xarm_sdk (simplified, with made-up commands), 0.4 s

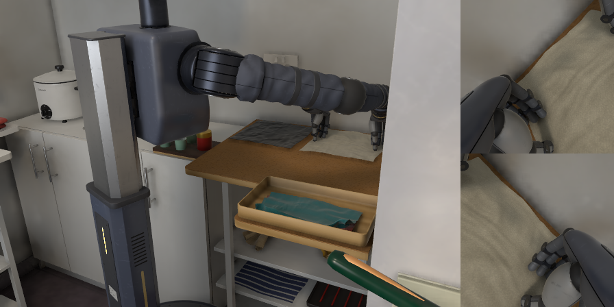R 736 -238 875, 3 -2 -100, 87 49 2, 32, tips 12 10 124, 21 56 125, 4 57 125, -13 57 122, -27 59 109. L 672 -57 875, 2 -3 -100, -99 -11 -2, 31, tips 12 -11 124, 21 -56 125, 4 -56 125, -13 -58 121, -27 -59 109. Base. Camera -556 -983 1421, 60 71 -37, 75 -66 -3
right.set_servo_cartesian([736.3, -237.9, 874.6, 179.0, 1.9, 119.1])
right.set_gripper_position(283)
right.move_thumb(12.0, 9.6, 123.8)
right.move_index(21.2, 56.2, 124.8)
right.move_middle(4.0, 56.9, 125.1)
right.move_ring(-12.8, 57.2, 122.0)
right.move_little(-27.3, 59.3, 109.1)
left.set_servo_cartesian([672.3, -57.0, 874.8, -179.1, -2.1, -83.6])
left.set_gripper_position(274)
left.move_thumb(12.2, -10.6, 123.7)
left.move_index(21.0, -56.5, 125.3)
left.move_middle(4.2, -56.5, 124.8)
left.move_ring(-12.8, -57.8, 121.5)
left.move_little(-27.2, -59.2, 109.2)
base.move(0.0, 0.0, 0.0)

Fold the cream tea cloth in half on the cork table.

right.set_servo_cartesian([736.9, -239.2, 867.3, 179.0, 1.9, 119.2])
right.set_gripper_position(278)
right.move_thumb(12.4, 10.3, 124.0)
right.move_index(21.4, 57.0, 125.2)
right.move_middle(4.0, 57.3, 125.1)
right.move_ring(-12.8, 57.9, 122.0)
right.move_little(-27.7, 59.6, 109.1)
left.set_servo_cartesian([672.4, -57.9, 869.4, -179.4, -2.0, -83.6])
left.set_gripper_position(131)
left.move_thumb(13.6, -28.3, 125.5)
left.move_index(21.0, -57.6, 125.5)
left.move_middle(4.2, -57.6, 125.3)
base.move(0.1, 0.0, 0.0)
